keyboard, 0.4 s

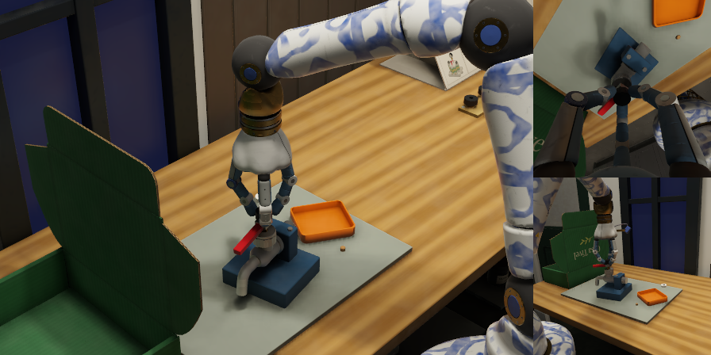R -12 798 1101, 2 100 0, 90 -1 -44, 21, tips 0 -18 147, 16 10 147, -16 9 147. Base. Camera 957, -1 56 83, 100 1 0

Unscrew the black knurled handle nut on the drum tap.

> z12 thumb 0 -10 1 index 9 6 1 middle -9 5 1
